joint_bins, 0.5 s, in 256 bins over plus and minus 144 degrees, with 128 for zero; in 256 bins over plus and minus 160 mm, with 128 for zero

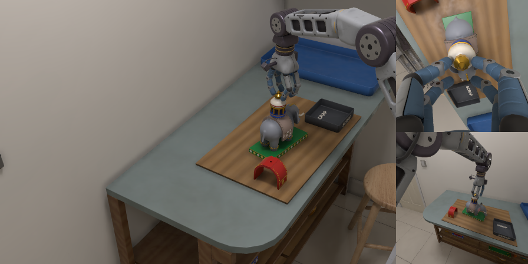R joints 24 35 73 0 72 -3, 895 -260 227, 0 0 -100, 94 -35 0, 30, tips 19 -23 147, 18 23 147, -18 22 147, -18 -22 146. Torso joints 348. Base. Camera 244 1106 1131, 49 -66 -58, -82 -57 -5

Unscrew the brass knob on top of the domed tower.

127 126 132 128 127 182 59 128 128 128 128 128 128 128 128 128 128 128 128 128 128 128 128
